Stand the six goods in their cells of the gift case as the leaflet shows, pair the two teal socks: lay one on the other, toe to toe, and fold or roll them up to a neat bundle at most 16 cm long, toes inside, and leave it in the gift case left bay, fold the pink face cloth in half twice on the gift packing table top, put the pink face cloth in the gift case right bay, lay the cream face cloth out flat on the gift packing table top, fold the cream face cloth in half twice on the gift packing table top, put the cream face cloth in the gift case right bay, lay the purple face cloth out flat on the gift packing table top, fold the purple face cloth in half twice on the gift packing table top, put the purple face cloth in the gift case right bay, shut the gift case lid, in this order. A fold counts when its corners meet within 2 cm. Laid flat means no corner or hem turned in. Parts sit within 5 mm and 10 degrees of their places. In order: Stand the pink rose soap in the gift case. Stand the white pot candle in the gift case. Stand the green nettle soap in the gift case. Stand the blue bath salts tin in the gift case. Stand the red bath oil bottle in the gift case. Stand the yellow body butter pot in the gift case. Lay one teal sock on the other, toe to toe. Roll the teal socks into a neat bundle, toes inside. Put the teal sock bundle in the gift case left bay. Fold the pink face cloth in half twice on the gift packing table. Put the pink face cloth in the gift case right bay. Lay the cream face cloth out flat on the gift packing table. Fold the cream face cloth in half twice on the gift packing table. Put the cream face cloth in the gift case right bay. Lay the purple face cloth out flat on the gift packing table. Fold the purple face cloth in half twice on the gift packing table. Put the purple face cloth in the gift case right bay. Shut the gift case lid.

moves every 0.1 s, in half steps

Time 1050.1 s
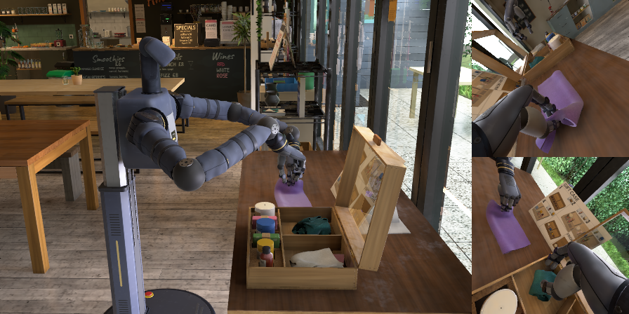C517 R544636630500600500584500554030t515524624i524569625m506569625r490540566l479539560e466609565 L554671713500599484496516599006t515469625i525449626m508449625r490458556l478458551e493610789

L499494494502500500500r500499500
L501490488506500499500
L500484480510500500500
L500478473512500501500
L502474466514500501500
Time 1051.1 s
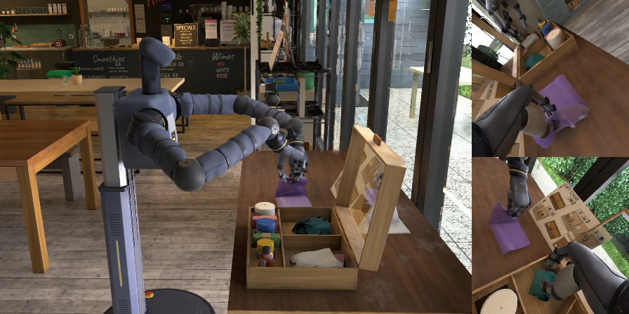C517 R544636630500600500584500554030t515524624i524569625m506569625r490540566l479539560e466609565 L555663698500600507496493600006t515470625i525450626m508449625r490457556l478458551e503598774

L503498451518500502500
L503502451518500502500
L503504451518500500500
L503506449518500500500
L503510449518500500500t503473491e507490422
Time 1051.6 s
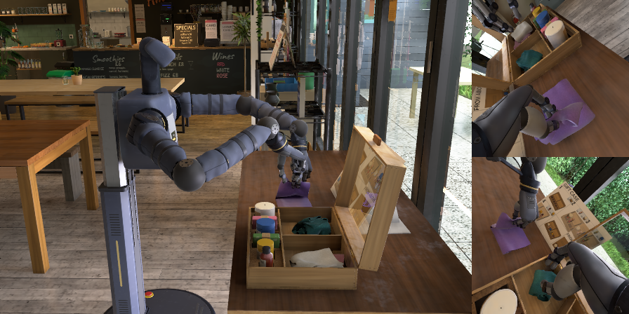C517 R544636630500600500584500554030t515524624i524569625m506569625r490540566l479539560e466609565 L555663686499597523496477597005t514470625i524450625m508450624r490457556l478458551e507596755

L503516451518500500500
L502522453518500500500i496511496
L502526455518500500500
L502526464515500499500e491528428
L502524474513500499500i497511495m498509496e488532444
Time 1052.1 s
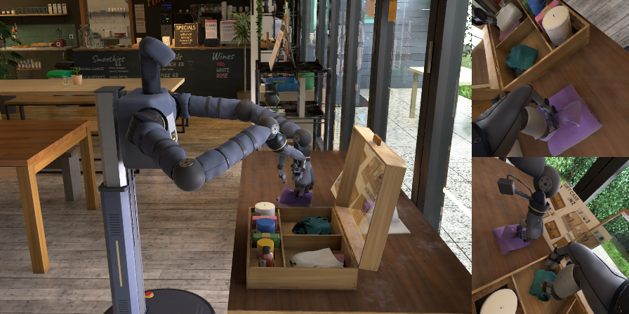C517 R544636630500600500584500554030t515524624i524569625m506569625r490540566l479539560e466609565 L556669673498592540496460592005t514471626i523451625m507451624r490457556l478458551e507599733

L499518485508500500500e489524465
L500512492504502499500e495516474
hold
hold
hold
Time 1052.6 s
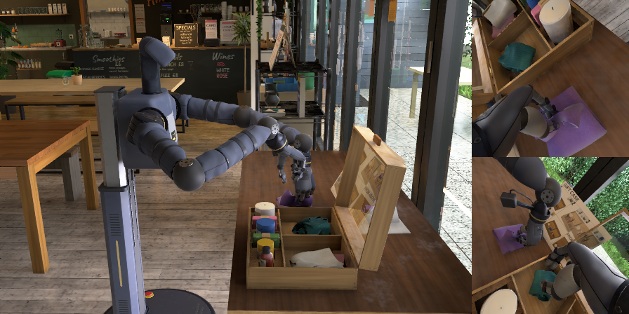C517 R544636630500600500584500554030t515524624i524569625m506569625r490540566l479539560e466609565 L556672671498590544497456590005t514471626i524451625m508451624r490457556l478458551e505603727

hold
L499496504
L498494510498500500500
L498488518494500501500e508508539
L499484524492500500500
